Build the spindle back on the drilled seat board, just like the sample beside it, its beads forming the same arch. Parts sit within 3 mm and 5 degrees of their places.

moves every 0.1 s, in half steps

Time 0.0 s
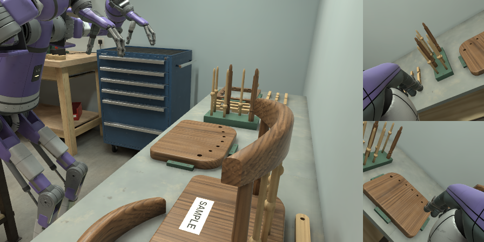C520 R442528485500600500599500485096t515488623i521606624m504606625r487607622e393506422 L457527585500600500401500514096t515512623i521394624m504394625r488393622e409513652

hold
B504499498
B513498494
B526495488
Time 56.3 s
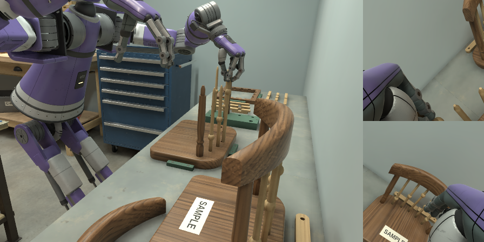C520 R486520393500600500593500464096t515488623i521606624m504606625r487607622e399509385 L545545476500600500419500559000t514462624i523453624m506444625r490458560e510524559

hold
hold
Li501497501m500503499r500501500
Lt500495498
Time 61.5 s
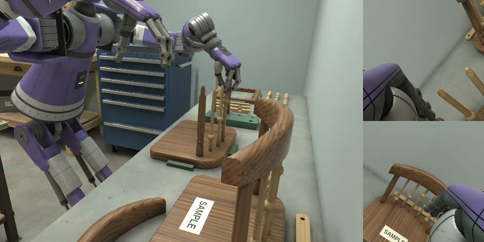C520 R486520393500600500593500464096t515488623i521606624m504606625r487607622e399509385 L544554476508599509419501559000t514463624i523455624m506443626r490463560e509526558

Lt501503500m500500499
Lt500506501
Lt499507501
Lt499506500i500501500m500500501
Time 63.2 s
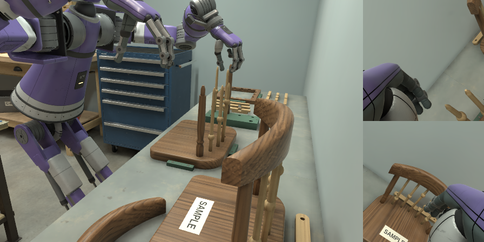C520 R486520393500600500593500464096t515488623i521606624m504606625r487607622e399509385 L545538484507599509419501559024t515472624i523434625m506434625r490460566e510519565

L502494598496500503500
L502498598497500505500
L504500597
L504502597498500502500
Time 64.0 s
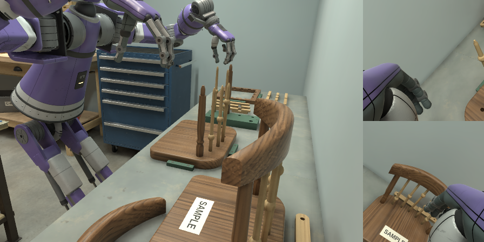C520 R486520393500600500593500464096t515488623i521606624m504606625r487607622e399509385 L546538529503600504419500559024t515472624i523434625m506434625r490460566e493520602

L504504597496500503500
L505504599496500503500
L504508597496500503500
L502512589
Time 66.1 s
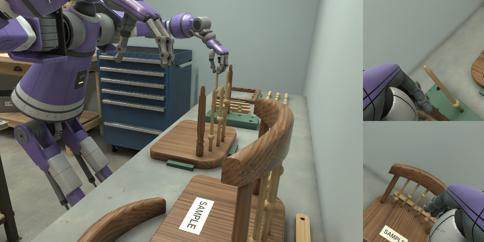C520 R486520393500600500593500464096t515488623i521606624m504606625r487607622e399508385 L547554564500600500419500559008t515465624i524442626m506442625r490460566e468513623

Lt500496500i500506500m500505500
Lt499496500i500506500m500505500
Lt499499500i500503500m500501500
Lt500495498i499501499m500502498r500500499
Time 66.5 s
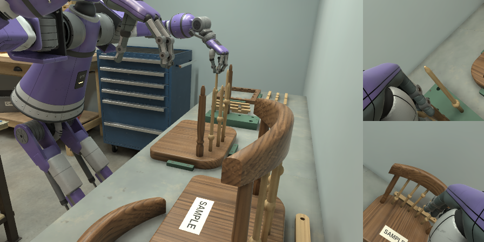C520 R486520393500600500593500464096t515488623i521606624m504606625r487607622e399508385 L547554564500600500419500559003t515464625i524447626m506445626r490460566e468513623

L500494500t501494498r500500497
L500478500t501492498i500503499m500505498
L500462500i500504499r500500497
L500454500r500500497
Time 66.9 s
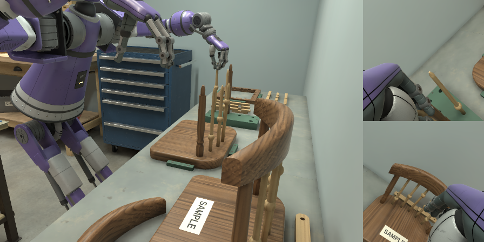C520 R486520393500600500593500464096t515488623i521606624m504606625r487607622e399508385 L547550564500600500419500559001t516462624i524447626m507445626r490460563e469513623

L498460498t499494498
L494474493r500499498
L491486486
L490490480
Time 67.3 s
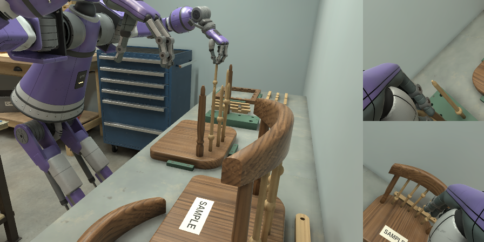C520 R486520393500600500593500464096t515488623i521606624m504606625r487607622e399508385 L545543562500600500419500559001t516462624i524447626m507446626r490459560e470513622

L486494470
L481496459
L482496444
L485498430
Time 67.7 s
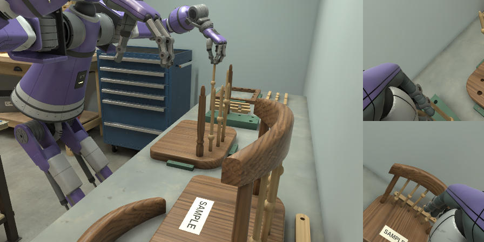C520 R486520393500600500593500464096t515488623i521606624m504606625r487607622e399508385 L542542552500600500419500559001t516462624i524447626m507446626r490459560e473514620

L493500418e553520462
L500500414
L505498407t500493498m499505498r500499499
L510498402
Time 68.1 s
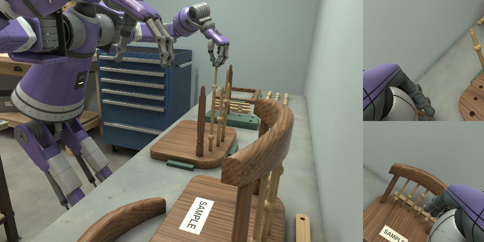C520 R486520393500600500593500464096t515488623i521606624m504606625r487607622e400509385 L542542532500600500419500559001t516462624i524447626m506446626r490458560e486519610

L511500398r500500499
L514500399t499493498r500500499
L514500401
L512502410
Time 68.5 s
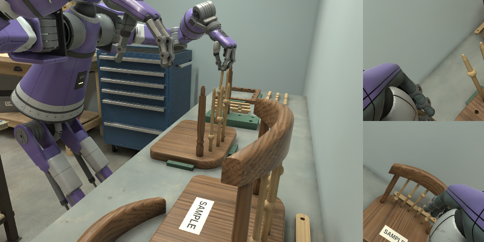C520 R486520393500600500593500464096t515488623i521606624m504606625r487607622e400509385 L545542510499600500419500559000t516461624i524448625m506446626r490458559e500523592

L511500416
L510502420e528496431
L508502431
L506502443
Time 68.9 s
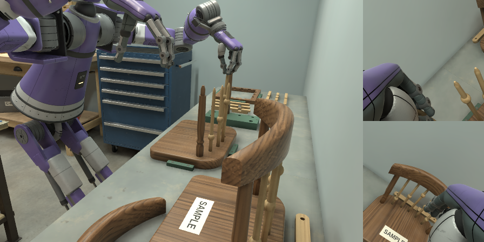C520 R486520393500600500593500464096t515488623i521606624m504606625r487607622e400509385 L547543494500600500419500559000t516461624i524448625m506446626r490458558e507523577

L505504456
L504506469
L504508479
L501512485
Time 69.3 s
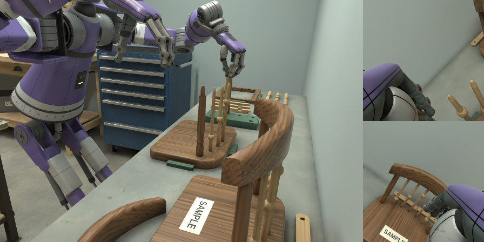C520 R486520393500600500593500464096t515488623i521606624m504606625r487607622e399509385 L548544488500600500419500559000t516461624i524448625m506446626r490458558e508523570

L500510492
hold
hold
L500500500
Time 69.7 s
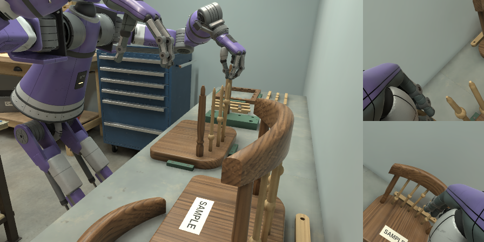C520 R486520393500600500593500464096t515488623i521606624m504606625r487607622e399509385 L548545487500600500419500559000t516461624i524448625m506446626r490458558e508524569

hold
Lt498494498i499502499m500503499r500501499
hold
hold
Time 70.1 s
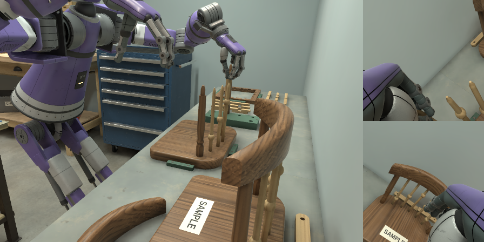C520 R486520393500600500593500464096t515488623i521606624m504606625r487607622e399509385 L548545487500600500419500559000t516461624i524448625m506445626r490459558e508524569

Lm500504498r500501499
hold
Lm500503499r500501500
hold
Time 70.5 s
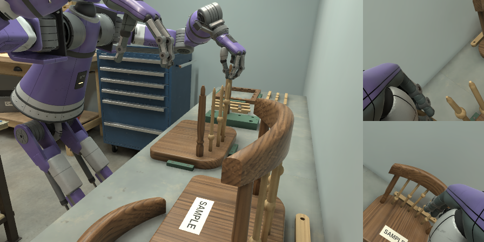C520 R486520393500600500593500464096t515488623i521606624m504606625r487607622e399509385 L548545487500600500419500559000t516461624i524448625m506445626r490460557e508524569

hold
hold
hold
L498500502502500498500
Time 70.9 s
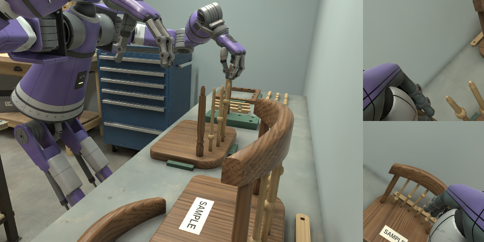C520 R486520393500600500593500464096t515488623i521606624m504606625r487607622e399509385 L548545487500600500419500559000t515461624i524448625m506445627r490460557e508524569

L496500503501500494500
L496500503500500492500
L496500503502500491500
L495500503503500493500
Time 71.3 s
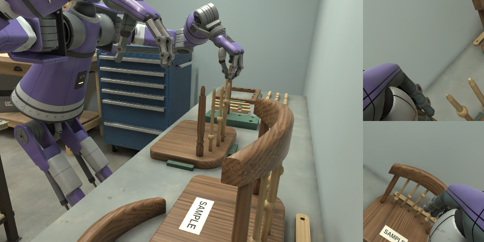C520 R486520393500600500593500464096t515488623i521606624m504606625r487607622e399509385 L548545488505600501419504559000t515461624i524448625m506445627r490460557e508524570

L494500501501500494500
L496502503501500494500
L496502503501500494500
L496500503501500496500
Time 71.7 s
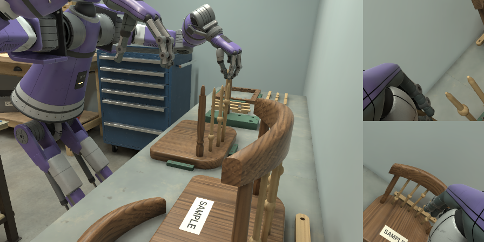C520 R486520393500600500593500464096t515488623i521606624m504606625r487607622e399509385 L547545488511599502419508559000t515461624i524448625m506445627r490460557e508525571

L498500500
hold
hold
hold
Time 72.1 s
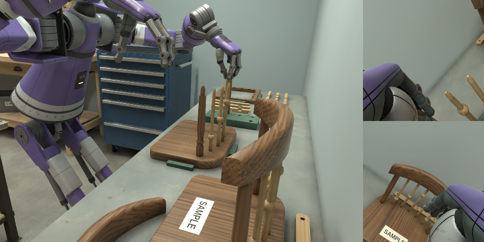C520 R486520393500600500593500464096t515488623i521606624m504606625r487607622e399509385 L547545488511599502419508559000t515461624i524448625m506445627r490460557e508525571

hold
hold
L502504500
L502506500
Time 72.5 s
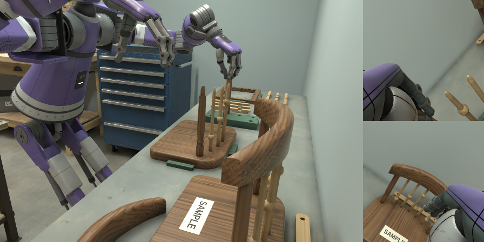C520 R486520393500600500593500464096t515488623i521606624m504606625r487607622e399509385 L547546488511599502419508559000t515461624i524448625m506445627r490460557e508525571

L502508500
L504508499
L502510500
L500512500
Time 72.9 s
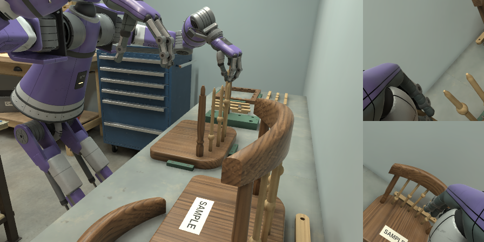C520 R486520393500600500593500464096t515488623i521606624m504606625r487607622e399509385 L547548488511599502419508559000t515461624i524448625m506445627r490460557e508526571

L500510500
hold
hold
hold
L500506498r500501500
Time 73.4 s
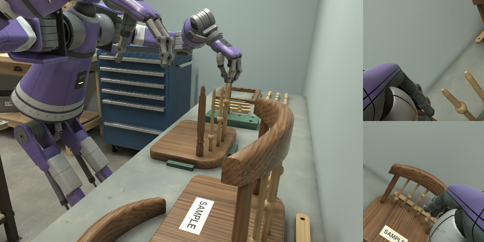C520 R486520393500600500593500464096t515488623i521606624m504606625r487607622e399509385 L547549488511599502419508559000t515461624i524448625m506445627r490460557e507526572

L500512498m500503499
L500520498
L500522498r500501501
L500518500
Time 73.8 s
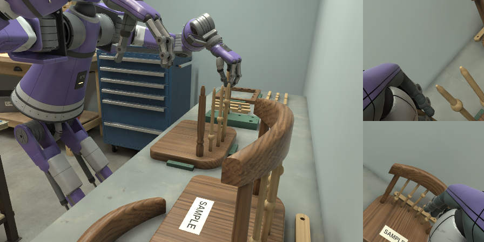C520 R486520393500600500593500464096t515488623i521606624m504606625r487607622e399509385 L547553487511599502419508559000t515461624i524448625m506445627r490461558e507528572

L500512500
hold
hold
hold
Lt501502500i500501500m500501500r500501500
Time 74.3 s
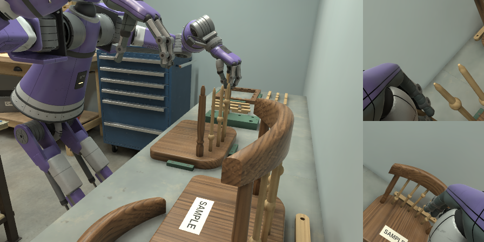C520 R486520393500600500593500464096t515488623i521606624m504606625r487607622e399509385 L547554488511599502419508559000t515461624i524448625m506445627r490462558e507529572

Lt502502499i500501500m500501500
Lm500501500
Lt502502499m500499500
Lt501504500i499500500
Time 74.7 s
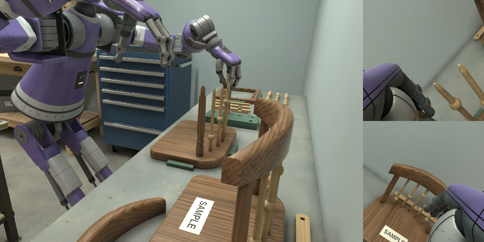C520 R486520393500600500593500464096t515488623i521606624m504606625r487607622e399509385 L547554488511599502419508559002t517464623i524448625m506445627r490462558e507529572

Lt499506501i500499500
Lt497507501m500501500
Lt497507501
hold
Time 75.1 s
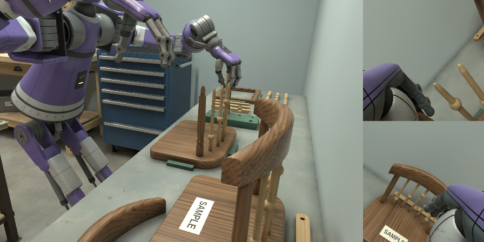C520 R486520393500600500593500464096t515488623i521606624m504606625r487607622e399509385 L547554488511599502419508559011t515472624i524447625m506445627r490462558e507529572

Lt498503500
Li500501500
hold
Lt501494500i500492500m500494498r500498506
Lt501499500i500486500m500489498
L502492498
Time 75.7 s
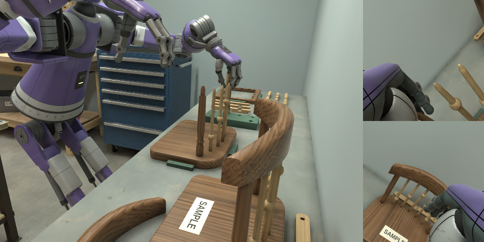C520 R486520393500600500593500464096t515488623i521606624m504606625r487607622e399509385 L547554488511599502419508559013t514471624i524444625m506442626r490462561e507529572

L502454498r500499503e507472494
L502418502e511454492
L502422512e506460499
L504450528e499476516
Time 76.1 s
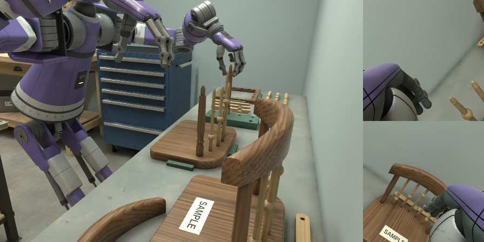C520 R486520393500600500593500464096t515488623i521606624m504606625r487607622e399509385 L548541488511599502420508559024t515473624i524434625m506434625r490460566e508522571

L509474553500500502500
L512486575499500504500
L513496591499500506500
L515500599499500506500
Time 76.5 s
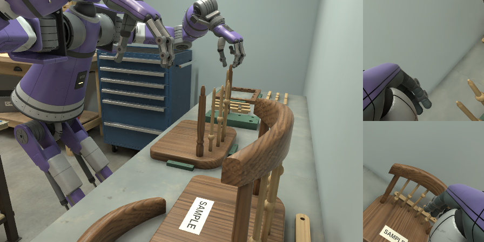C520 R486520393500600500593500464096t515488623i521606624m504606625r487607622e399509385 L550537503508600501419506559024t515473624i524434625m506434625r490460566e505521582

L515502601499500506500
L515504601499500506500
L515506601499500506500e458490570
L515506601499500506500
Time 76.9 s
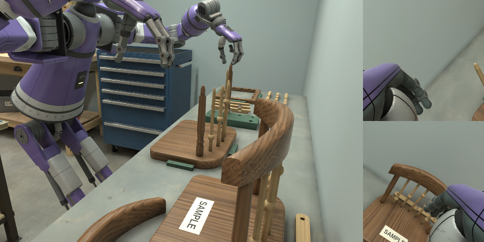C520 R486520393500600500593500464096t515488623i521606624m504606625r487607622e399509385 L553538526504600501419503559024t515473624i524434625m506434625r490460566e496520599

L513510593499500506500
L514516585
L511526561500500502500
L506538538500500502500
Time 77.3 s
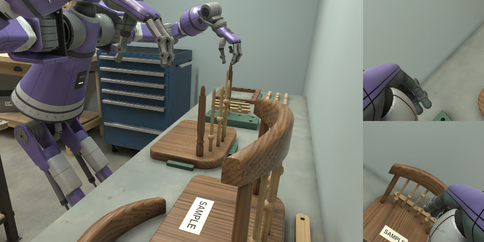C520 R486520393500600500593500464096t515488623i521606624m504606625r487607622e399509385 L555541543501600500419501559024t515473624i524434625m506434625r490460566e487520609

L501548516
L501552504
L500548500
L500538500
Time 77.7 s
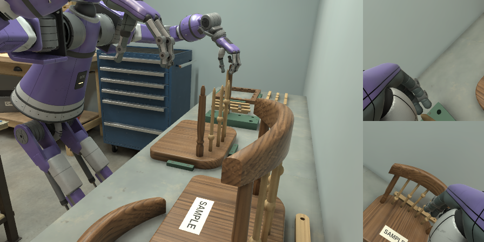C520 R486520393500600500593500464096t515488623i521606624m504606625r487607622e399509385 L555551545500600500419500559024t515473624i524434625m506434625r490460566e485522611

L500518500
hold
L500500500
hold
Lt500496500i500503500m500502500
Lt500494500i500505500m500505500
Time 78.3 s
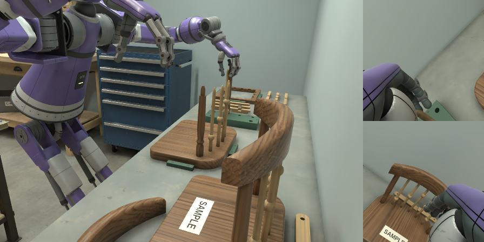C520 R486520393500600500593500464096t515488623i521606624m504606625r487607622e399509385 L555554545500600500419500559023t515472624i524434625m506434625r490460566e484522611

Li500505500
Lt500495500i500506500m500505500
Lt500496500i500505500m500505500
Lt500496500i500506500m500505500
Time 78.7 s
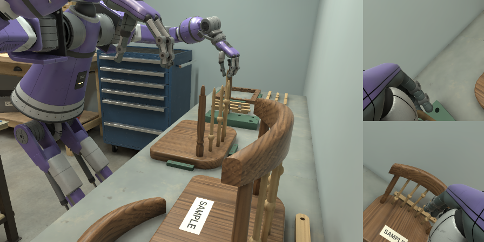C520 R486520393500600500593500464096t515488623i521606624m504606625r487607622e399509385 L555554545500600500419500559011t515466624i524440626m506440625r490460566e484522611

Lt500495500i500506500m500505500
Lt500495500i500506500m500505500
Lt500497500i500505500m500505500
Lt501496499i499502499m500502499
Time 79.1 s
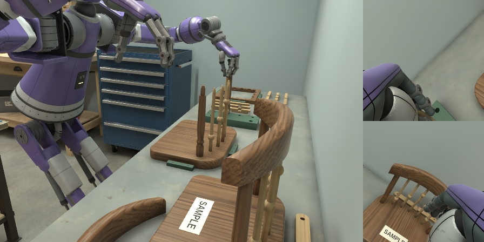C520 R486520393500600500593500464096t515488623i521606624m504606625r487607622e399509385 L555554545500600500419500559002t515463625i524447626m506445626r490460566e484522611

L500498500t501493497i499502498m500502498r500499498
L500486500r500500497
L500470500t500492498i499505499m500505499r500500497
L500458500t500494499i499505499m500505499r500500497
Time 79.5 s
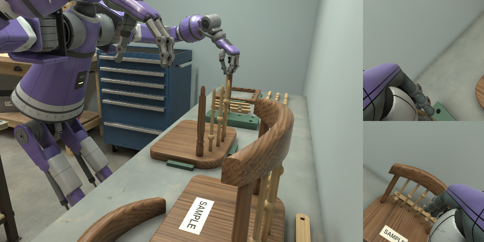C520 R486520393500600500593500464096t515488623i521606624m504606625r487607622e399509385 L555552546500600500419500559001t516461624i524447625m506445625r490460563e485522611

L500454498
L498464492i499503499r500499498
L499480486
L500488480
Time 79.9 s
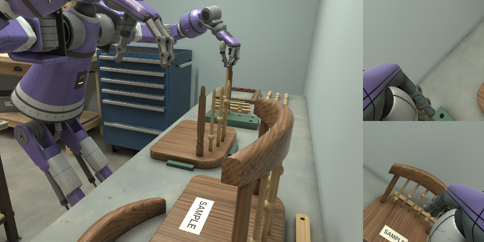C520 R486520393500600500593500464096t515488623i521606624m504606625r487607622e399509385 L555544544500600500419500559000t515462625i524448626m506446626r490459561e487520609

L496492472
L493496458e518498480
L493498446e525498472
L490498433
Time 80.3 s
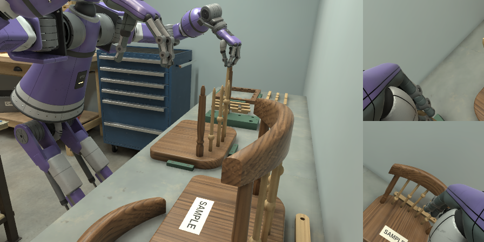C520 R486520393500600500593500464096t515488623i521606624m504606625r487607622e399509385 L554542537500600500419500559000t516462625i524448626m506446626r490459560e491520605

L488500423
L489498419
L487500419
L487500421
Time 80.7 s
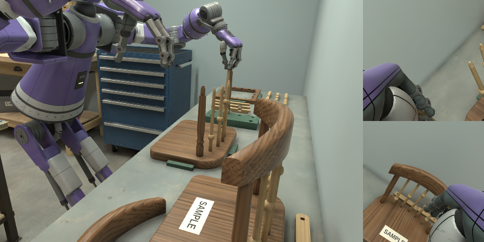C520 R486520393500600500593500464096t515488623i521606624m504606625r487607622e400509385 L552542518500600500419500559000t516462625i524448626m506446626r490459560e499522594

L488500425
L490502435
L493502446t499493498i500502499
L496504462
